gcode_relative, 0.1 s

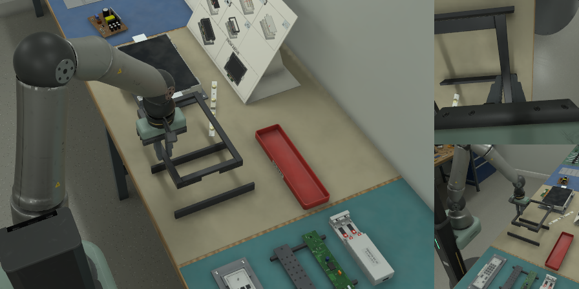R 248 -332 105, 0 0 -100, 0 100 0, 14. Base. Camera -701 -29 1220, 61 -29 -74, -43 -90 0

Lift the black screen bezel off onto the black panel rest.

G91 G1 X-22.2 Y2.3 Z-1.3 A0.0 B0.0 C0.0 S0.0
